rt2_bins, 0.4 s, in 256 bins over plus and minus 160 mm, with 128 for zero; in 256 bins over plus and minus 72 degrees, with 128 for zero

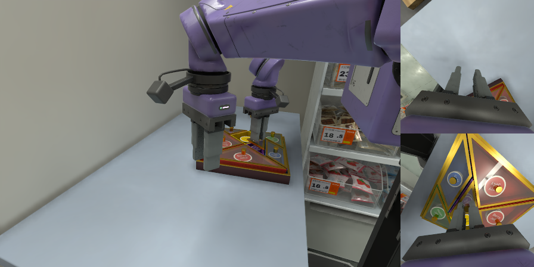R 361 26 75, 0 0 -100, 64 77 0, 13. L 421 340 152, 0 0 -100, 76 -65 0, 30. Base. Camera 306 675 355, 32 -86 -40, -93 -36 1

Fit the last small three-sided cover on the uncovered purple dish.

0 128 129 126 128 128 128 254 128 128 128 128 128 128 172 128 128 128
